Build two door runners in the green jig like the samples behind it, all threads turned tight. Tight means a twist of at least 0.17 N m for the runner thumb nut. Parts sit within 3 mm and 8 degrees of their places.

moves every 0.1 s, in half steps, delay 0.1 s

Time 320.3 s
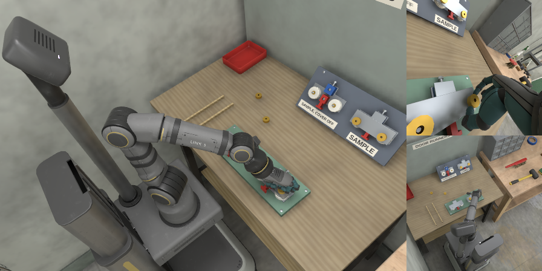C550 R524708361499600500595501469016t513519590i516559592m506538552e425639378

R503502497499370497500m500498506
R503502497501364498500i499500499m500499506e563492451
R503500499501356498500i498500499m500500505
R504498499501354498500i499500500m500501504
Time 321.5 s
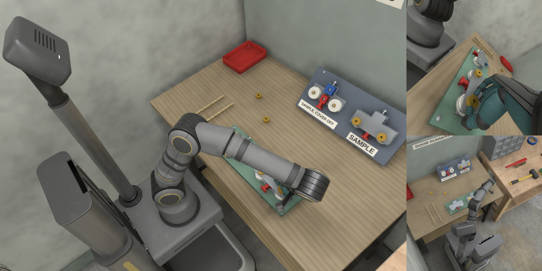C550 R524708361501600500458501591016t514519590i514559592m506537562e468645371

hold
R500500500500494500500
hold
hold
hold
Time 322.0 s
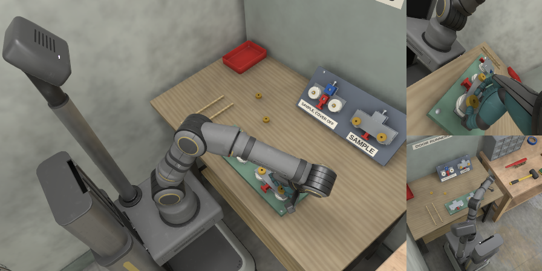C550 R524708361500600500445500584016t514519590i514559592m506537562e471646371

hold
Rt501505500i500495500
hold
Ri500495500
Rt500501499i501497498
Rt501511495i502489493m500500498
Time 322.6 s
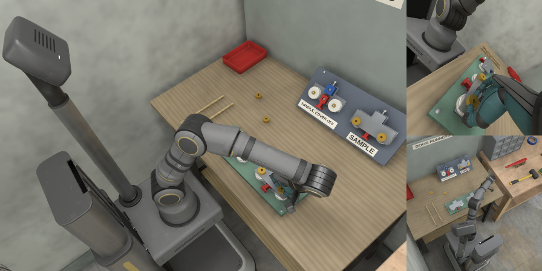C550 R524708361500600500445500584010t514522590i515555591m506537562e471646371

Rt502520490i504482488m500500497
R500498500500506500500t503522489i505480487
R500498500500516500500t503523488i505478486m500500497
R500500500500536500500t503524487
R500502500500564500500m500500497
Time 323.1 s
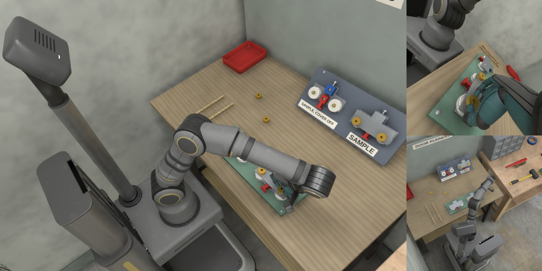C550 R524708361500600500450500586009t514523591i515554592m506537558e471646371

R500504500500588500500
R500504500500602500500
R503504499500606500500t503522487i505478486m500500498
R503504499502608501500
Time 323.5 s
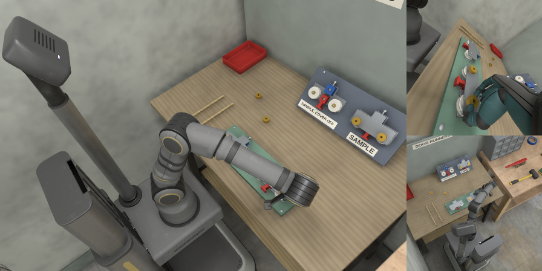C550 R524708361501600499495501600009t514524591i515555592m506537556e463642370

R503504499502608501500t503522488i505479487m500500498
R501504498502610501500t503521488m500501498
R501504498500602500500
R501504498500584500500t503521489i504480488
